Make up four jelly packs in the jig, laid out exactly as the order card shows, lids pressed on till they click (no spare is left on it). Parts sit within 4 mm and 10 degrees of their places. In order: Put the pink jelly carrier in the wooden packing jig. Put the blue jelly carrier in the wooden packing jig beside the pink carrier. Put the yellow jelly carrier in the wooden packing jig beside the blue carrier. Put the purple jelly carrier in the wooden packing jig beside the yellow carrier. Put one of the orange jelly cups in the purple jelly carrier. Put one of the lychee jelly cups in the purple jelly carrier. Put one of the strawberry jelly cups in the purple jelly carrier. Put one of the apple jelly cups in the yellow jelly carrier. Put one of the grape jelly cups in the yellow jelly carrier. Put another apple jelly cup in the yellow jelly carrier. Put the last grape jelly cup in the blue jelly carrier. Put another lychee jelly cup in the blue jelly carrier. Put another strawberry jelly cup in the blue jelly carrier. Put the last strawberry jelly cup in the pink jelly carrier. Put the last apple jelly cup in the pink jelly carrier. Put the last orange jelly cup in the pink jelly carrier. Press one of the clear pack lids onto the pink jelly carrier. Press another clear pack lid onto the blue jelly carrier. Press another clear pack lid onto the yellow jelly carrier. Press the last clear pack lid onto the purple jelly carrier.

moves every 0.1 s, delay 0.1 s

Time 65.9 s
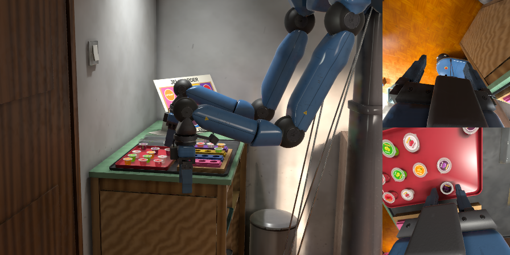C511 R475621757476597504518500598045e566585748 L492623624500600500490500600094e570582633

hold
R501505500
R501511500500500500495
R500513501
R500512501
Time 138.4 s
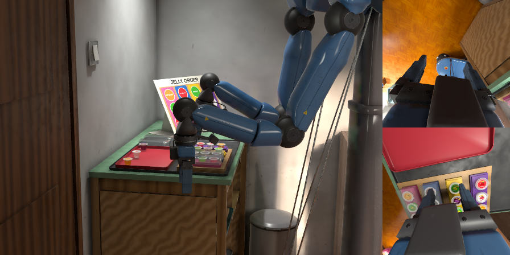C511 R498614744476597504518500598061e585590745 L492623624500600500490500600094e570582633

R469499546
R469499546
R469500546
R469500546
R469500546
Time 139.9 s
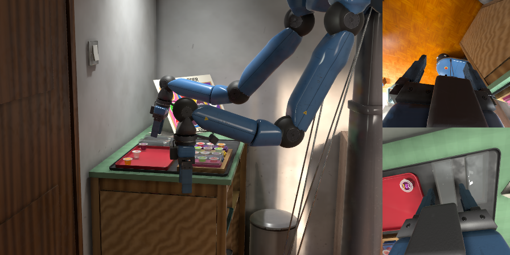C511 R458622806476597504517500599061e545569770 L492623624500600500490500600094e570582633

hold
hold
R496503499500501500500
R493506499
R495509499
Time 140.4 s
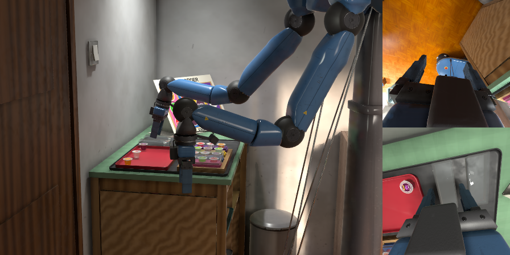C511 R457623806476597505518500598061e544569770 L492623624500600500490500600094e570582633

R499512500500500500494
R500515500
R501516500
R500510500500500500500
hold
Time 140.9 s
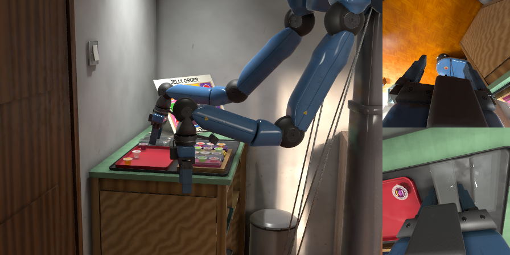C511 R456631805476597504518500598055e543568770 L492623624500600500490500600094e570582633

hold
R501500500500500500460
R501500500500500500460
R501500500500500500490
R501500500500500500490
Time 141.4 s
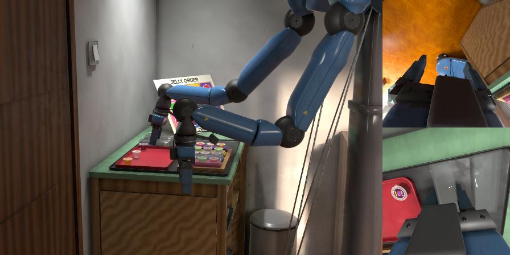C511 R456631805476597505518500598048e543568770 L492623624500600500490500600094e570582633

R500500500500500500490
R500500500500500500490
hold
hold
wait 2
R500486500
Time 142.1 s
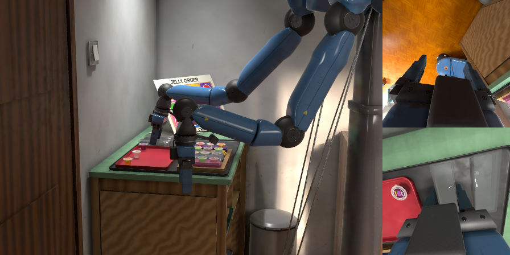C511 R456631805476597505518500598047e543568770 L492623624500600500490500600094e570582633

R502472499
R510466489
R521468478
R530479468
R536492462
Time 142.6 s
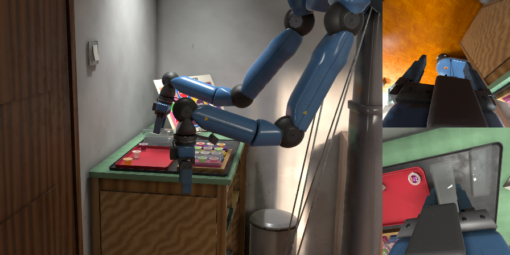C511 R463616799475597505518500598047e548573766 L492623624500600500490500600094e570582633

R538499460
R538500460
R538501460
R539501460
R539501460
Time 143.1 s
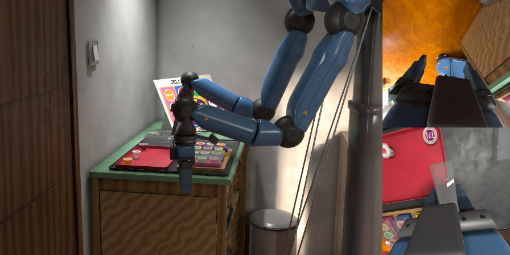C511 R483615777476597505518499598047e568585754 L492623624500600500490500600094e570582633

R538501460
R538501460
R538501460
R536502462
R532503466
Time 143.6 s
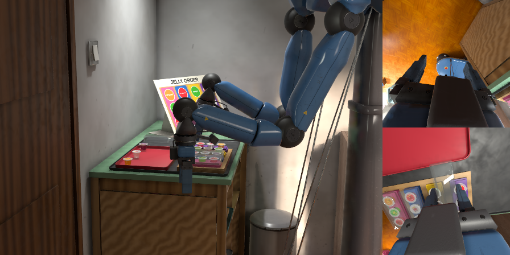C511 R504615755476597505518499598047e589590746 L492623624500600500490500600094e570582633

R524505475
R515506485
R506504493
hold
hold
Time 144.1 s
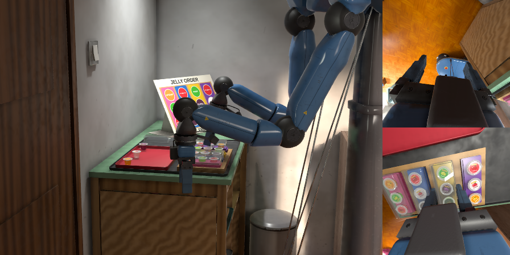C511 R513617745476597505518500598048e601590745 L492623624500600500490500600094e570582633

R500500500
hold
hold
R500506500
R499511500
R499511500
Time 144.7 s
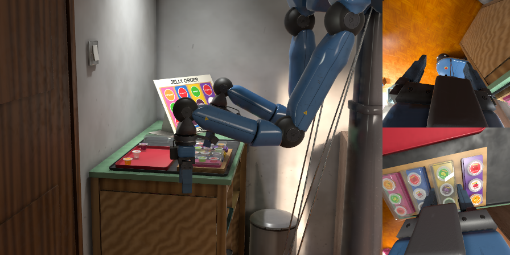C511 R513619745476597505518500598051e601590745 L492623624500600500490500600094e570582633

R500508500
R500507500
R500507500
R501508500
R501509500
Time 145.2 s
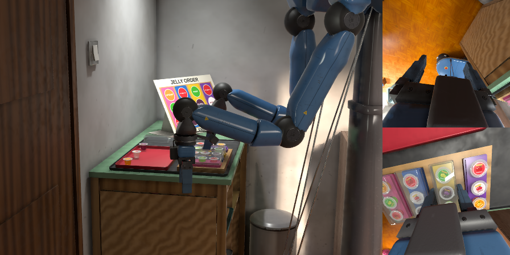C511 R513623745476597505518500598051e603590745 L492623624500600500490500600094e570582633

R501509500
R501509500
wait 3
R501505500
R501501500
R501499500
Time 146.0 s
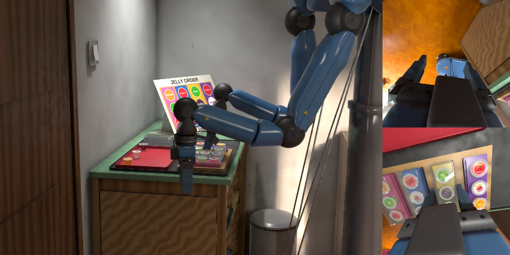C511 R513623745475597505518500598051e603590745 L493623624500600500490500600094e570582633

R500497500
hold
hold
R501499500
hold
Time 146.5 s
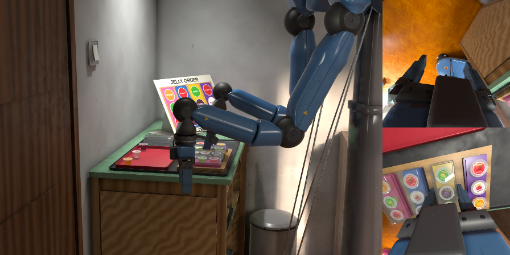C511 R513623745476597505518500598051e603590745 L492623624500600500490500600094e570582633

hold
hold
R500501500
R500502500500500500510
hold
hold
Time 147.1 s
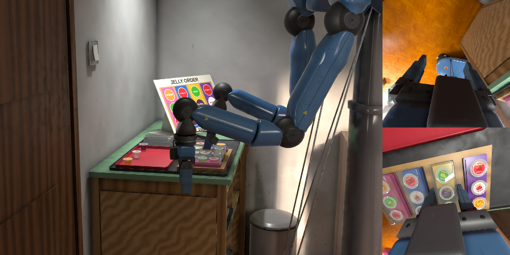C511 R513623745476597505518500598051e603590745 L492623624500600500490500600094e570582633

R500500500
hold
hold
hold
hold
R500488500
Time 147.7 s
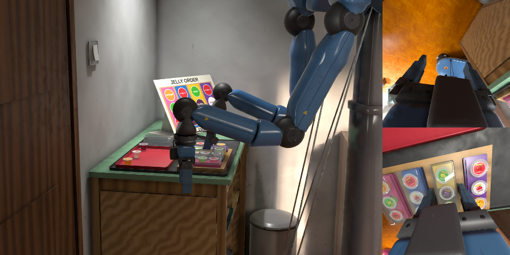C511 R513623745476597505518500598061e603590745 L492623624500600500490500600094e570582633

R499477503
R490478516
R480484531
R476492539
R474497542
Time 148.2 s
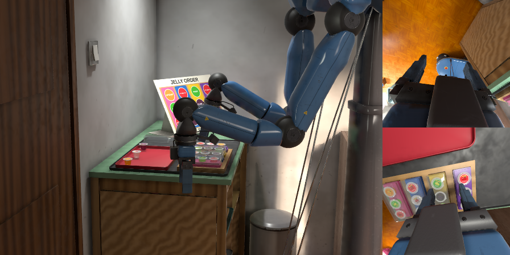C511 R507614754476597504518500598061e595590745 L493623624500600500490500600094e570582633

R473499543
R473500543
R474500542
R474500542
R474500542
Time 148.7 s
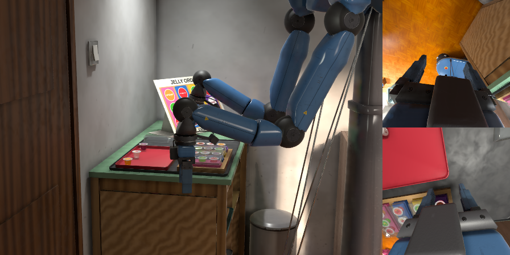C511 R492614778476597504518500598061e578588751 L492623624500600500490500600094e570582633

R474500543
R473499543
R473499542
R473500542
R474500542
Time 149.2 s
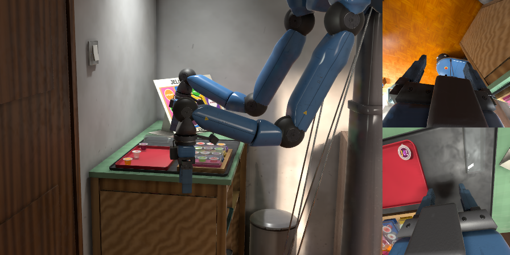C511 R478614802477597504518500598061e561581763 L492623624500600500490500600094e570582633

R474500542
R474503541
R477511535
R482517527
R489517516
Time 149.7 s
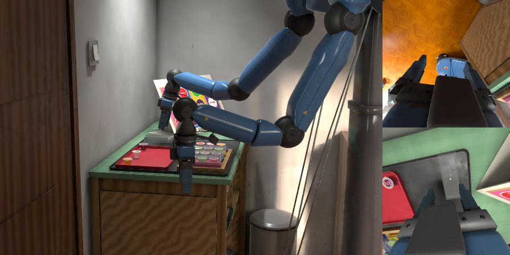C511 R464617824477597504518500598061e546567778 L492623624500600500490500600094e570582633

R495514507
R498508501
hold
hold
hold
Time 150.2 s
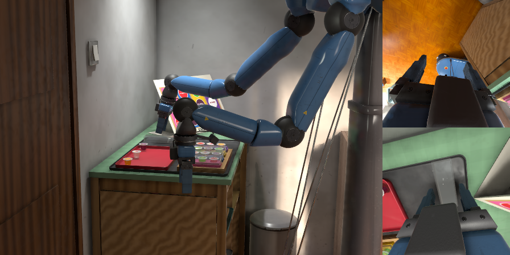C511 R462622827476597505518500598061e543563781 L492623624500600500490500600094e570582633

hold
R498503500
R496506499
R497508499
R499511500500500500494
R500515500
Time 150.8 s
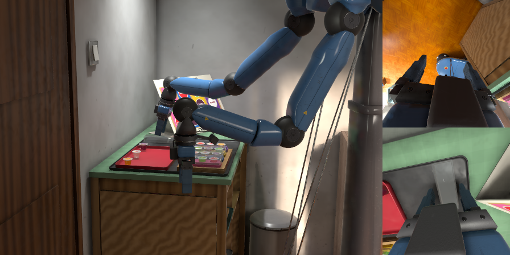C511 R461625827476597504518500598061e542562781 L492623624500600500490500600094e570582633

R501516500
R501510500
hold
hold
R500500500500500500460
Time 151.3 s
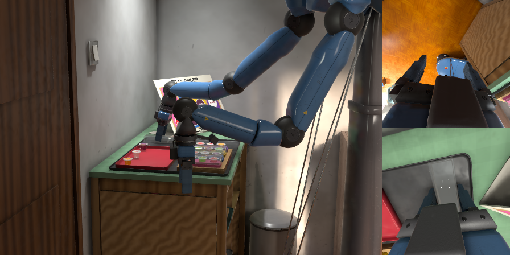C511 R461631827476597504518500598055e541561781 L492623624500600500490500600094e570582633

R500500500500500500460
R500500500500500500490
R500500500500500500490
R500500500500500500490
R500500500500500500490
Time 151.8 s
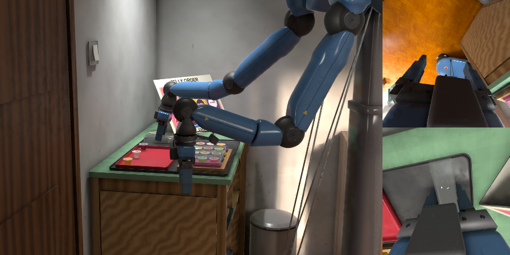C511 R461631827476597504518500598047e541561782 L492623624500600500490500600094e570582633

hold
hold
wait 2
R500486500
R502472498
R509467490
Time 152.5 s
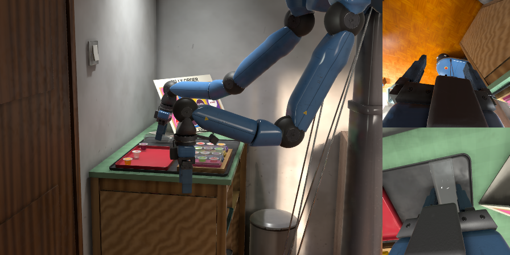C511 R461629827476597504518500598047e542562781 L492623624500600500490500600094e570582633

R517469480
R526479471
R531491465
R533498463
R533500463
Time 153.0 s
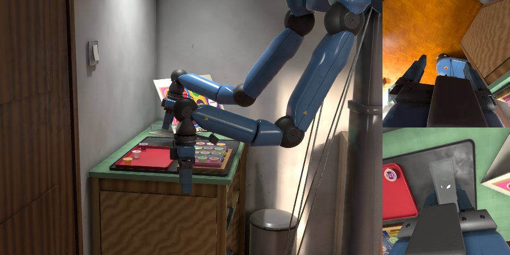C511 R472616815476597505518500598047e553574772 L492623624500600500490500600094e570582633

R533501463
R534501463
R534500462
R534500463
R533501462
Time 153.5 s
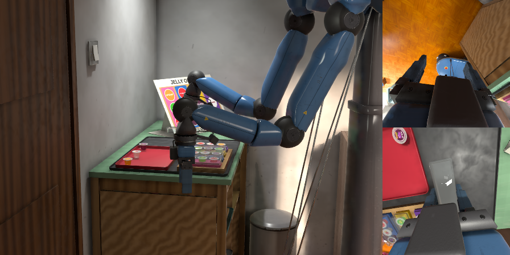C511 R490615794476597505518499598047e571586758 L492623624500600500490500600094e570582633

R533501462
R533500463
R533500464
R531502466
R527504470
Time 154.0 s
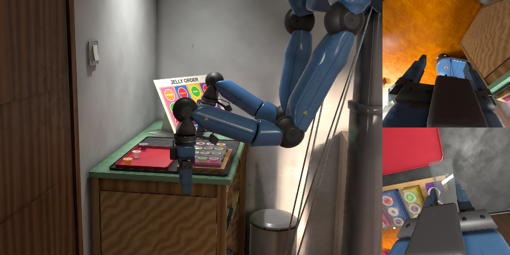C511 R508615774476597505518499598047e591590747 L492623624500600500490500600094e570582633

R519505479
R511505488
R505503494
hold
hold
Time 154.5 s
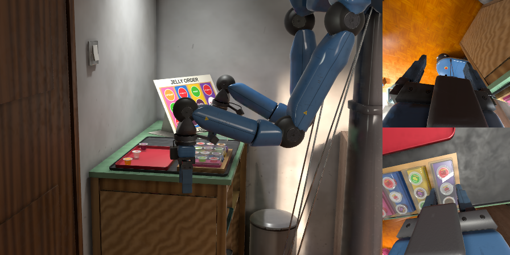C511 R517617763476597505518500598048e603590744 L492623624500600500490500600094e570582633

hold
hold
R500506501
R500511501
R500511500
R500508500
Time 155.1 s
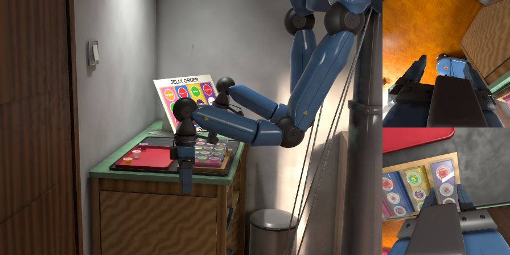C511 R517620764476597504518500598051e604590744 L492623624500600500490500600094e570582633

R500507500
R500507500
R501508500
R501509500
R501509500
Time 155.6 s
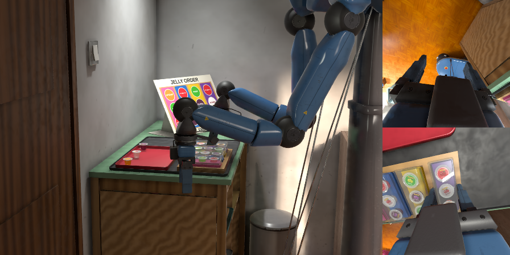C511 R517623764476597505518500598051e605590743 L493623624500600500490500600094e570582633

R501509500
hold
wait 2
R501505500
R501501500
R501499500
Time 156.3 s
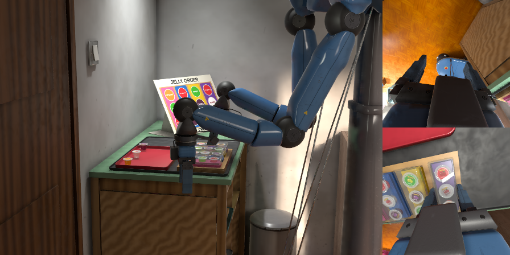C511 R517624764476597504518500598051e605590743 L493623624500600500490500600094e570582633

R501497500
hold
R500498500
hold
hold
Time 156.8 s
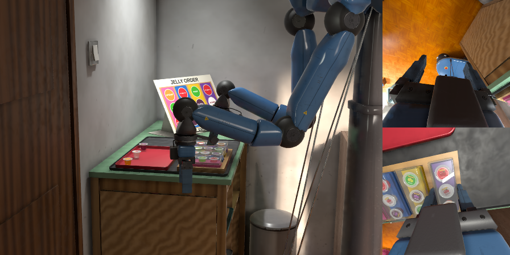C511 R517623764476597504518500598051e605590743 L492623624500600500490500600094e570582633

hold
R500501500
R501502500500500500510
hold
R500500500
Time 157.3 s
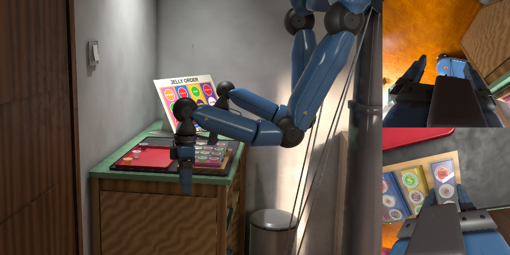C511 R517623764476597504518500598051e605590743 L492623624500600500490500600094e570582633

hold
hold
hold
R500485500
R501470501500500500533
R503463509500500501500
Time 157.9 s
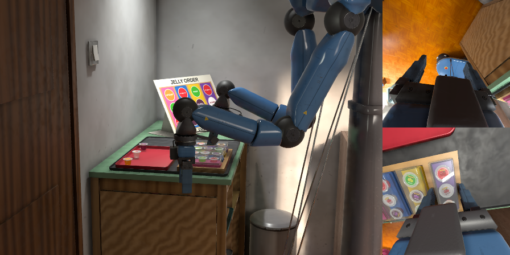C511 R517621764476597504518500598061e604590743 L492623624500600500490500600094e570582633

R506463520500500502500
R510474532500500502500
R512486542500500503500
R514495547501500503500
R515499547501500503500
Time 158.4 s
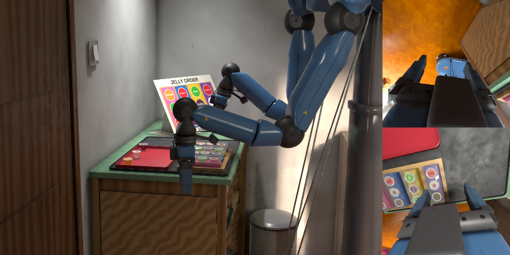C511 R521605777472596504518501598092e599590745 L492623624500600500490500600094e570582633

R513500544501500503500
R511500539501501503500
R508501528501501502500
R505501518501500501500
R503500509
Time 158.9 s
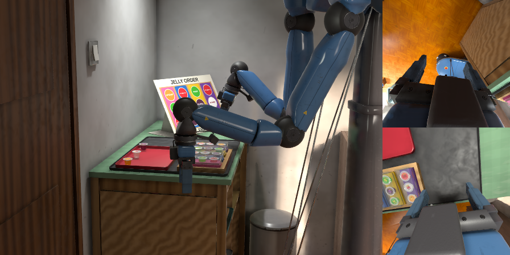C511 R528605799467594505518501598094e596590747 L492623624500600500490500600094e570582633

hold
hold
hold
hold
hold
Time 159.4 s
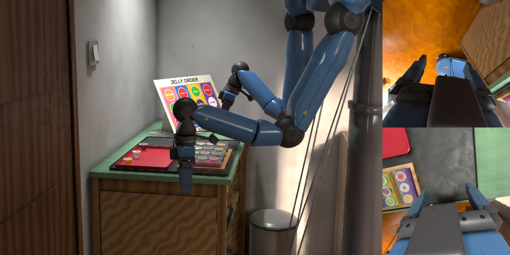C511 R529605801467594506518500598094e595590748 L492623624500600500490500600094e570582633

hold
hold
hold
hold
hold
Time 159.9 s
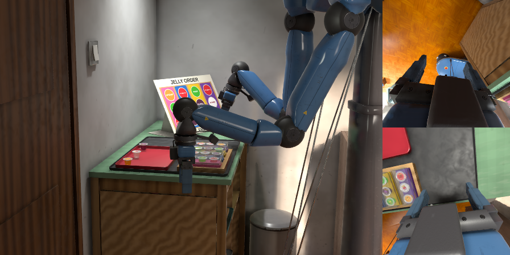C511 R529605801467594506518500598094e595590748 L492623624500600500490500600094e570582633

hold
hold
hold
hold
hold
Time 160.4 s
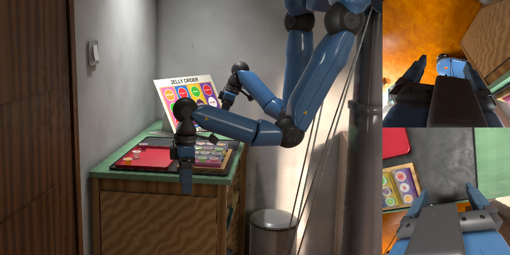C511 R529605801467594506518500598094e595590748 L492623624500600500490500600094e570582633

done
